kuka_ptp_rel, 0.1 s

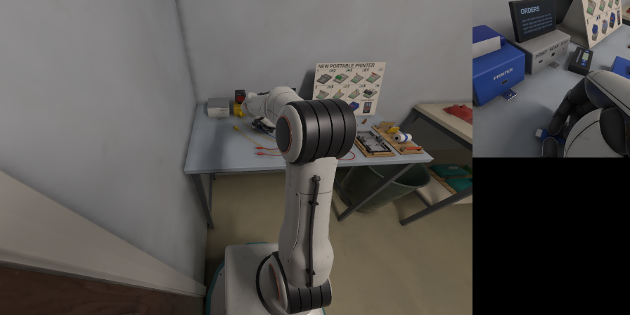R joints -5 21 97 -59 46 102, 766 -21 8, 37 17 -91, 36 -93 -3, 0, tips 24 53 155, 26 80 156, 8 61 105, -14 57 94, -30 56 84. Torso joints 346. Base. Camera 21 153 562, 68 -4 -73, -5 -100 0

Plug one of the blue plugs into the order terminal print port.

PTP_REL {A1 1.59, A2 0.34, A3 -1.52, A4 7.12, A5 0.37, A6 -6.12}
